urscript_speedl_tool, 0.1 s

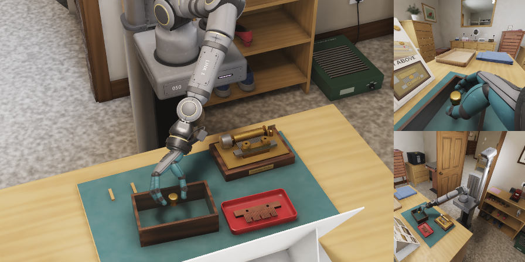R -95 1131 1088, 26 72 -65, -93 0 -37, 38, tips 12 14 105, 20 65 105, 5 64 105. Base. Camera 1221, -2 65 76, 100 3 0

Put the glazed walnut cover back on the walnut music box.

speedl(in_tool([0.000, 0.000, 0.000, 0.00, 0.00, 0.00]), a=5)
rq_move(164)
set_thumb([0.000, 0.020, 0.000])
set_index([0.000, -0.020, 0.000])
set_middle([0.000, -0.020, 0.000])
set_base([0.000, 0.000, 0.00])
